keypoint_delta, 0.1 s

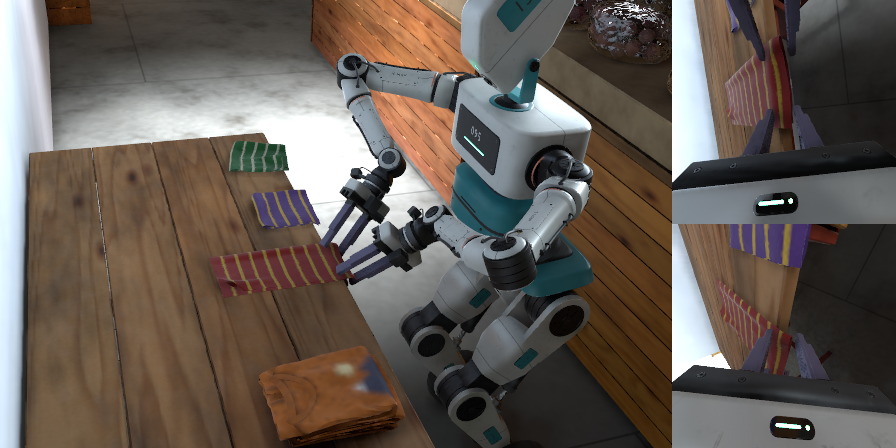R 51 1068 1588, -54 67 -52, 67 71 22, 43. L 87 1065 1476, -75 66 10, 66 72 22, 37. Base. Camera 1864, 3 53 85, 100 -6 0

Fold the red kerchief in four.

R497494500513513502490487494 L498495498494492500509511504 B500500500
